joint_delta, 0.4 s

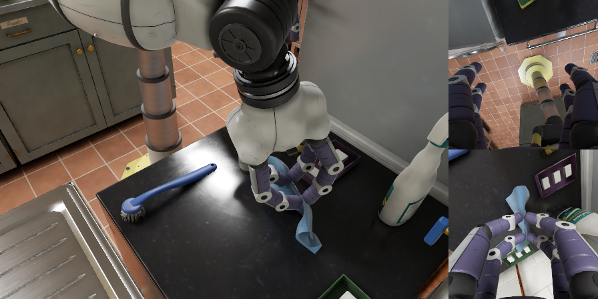R joints 111 1 -117 52 -47 70 141, 882 70 972, 5 28 -96, 15 95 28, 0, tips 29 -11 234, 29 15 234, -29 20 233, -29 -6 233. L joints -25 147 48 133 133 -63 159, 412 220 1027, 0 -1 -100, 0 -100 1, 202, tips 29 117 235, 29 -117 234, -29 -117 234, -29 117 234. Torso joints 548. Camera 1205 -209 1467, -66 28 -70, 39 92 0

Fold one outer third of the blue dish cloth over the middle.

R487609506627507396479499t500506498i500491497m500493497r500507497 L500502500499500499500500
